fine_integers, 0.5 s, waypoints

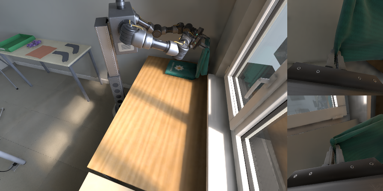R 750 -134 362, 82 -46 -34, -30 17 -94, 8. L 841 25 362, 81 -47 -35, -30 17 -94, 7. Base. Camera 36 -1121 963, 9 66 -75, 99 -17 -3
74979,-13429,36242,-11029,18910,-13204,766,84104,2463,36189,-11006,18957,-13214,673,0,0,0

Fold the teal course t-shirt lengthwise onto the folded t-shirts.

76215,-14021,35247,-11015,18902,-13211,814,85285,1883,35242,-10958,18964,-13205,511,-3,0,-3
